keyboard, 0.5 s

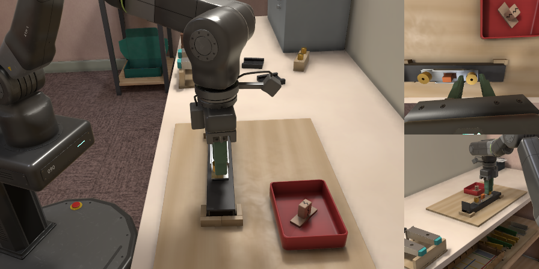R 8 406 555, 0 100 0, 6 0 -100, 35. Camera 482, -3 53 85, 100 6 0

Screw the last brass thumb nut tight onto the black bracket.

> a1 f1 q60
